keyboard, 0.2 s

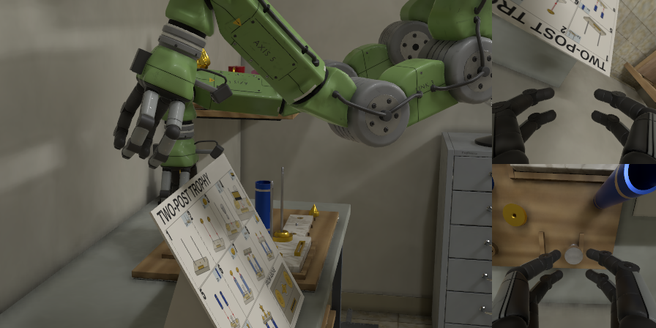R -133 393 1511, 0 100 0, -14 0 -99, 37, tips 18 -27 146, 18 26 147, -18 26 147, -18 -26 147. L -147 187 994, -38 92 -12, 31 1 -95, 54, tips 18 35 134, 18 -35 134, -18 -34 134, -18 35 134. Base. Camera 1270, 0 19 98, 100 0 0

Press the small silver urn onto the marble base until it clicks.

R> d1 f15 x1
